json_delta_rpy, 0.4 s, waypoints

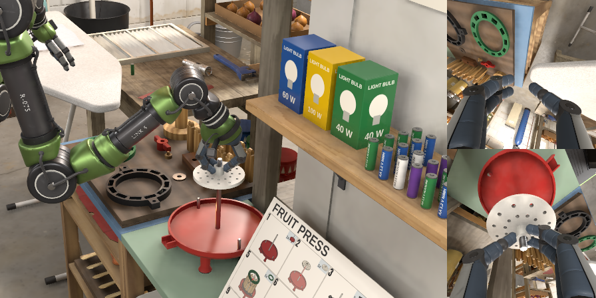R 508 -302 1021, 14 27 -95, -81 59 5, 13, tips 0 -15 142, 12 16 145, -12 16 145. L 348 449 1034, 46 -26 -85, -4 95 -31, 24, tips 0 21 146, 12 -20 147, -12 -20 147. Base. Camera -115 -1528 1773, 41 79 -46, 90 -44 3

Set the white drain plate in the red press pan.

{"right": {"position": {"x": 0.6, "y": -0.3, "z": -89.5}, "rotation": {"roll": 0.0, "pitch": -0.1, "yaw": 0.0}, "grip": 0.00, "thumb": {"thumb_x": 0.0, "thumb_y": 21.4, "thumb_z": -10.3}, "index": {"index_x": 0.0, "index_y": -19.8, "index_z": -8.3}, "middle": {"middle_x": 0.0, "middle_y": -19.1, "middle_z": -9.0}}, "left": {"position": {"x": 0.3, "y": -0.2, "z": 0.0}, "thumb": {"thumb_x": 0.0, "thumb_y": -0.5, "thumb_z": 0.1}, "index": {"index_x": 0.0, "index_y": -0.3, "index_z": 0.1}, "middle": {"middle_x": 0.0, "middle_y": -0.3, "middle_z": 0.1}}, "base": {"forward": -0.1, "left": -0.1, "turn_left": 0.0}}
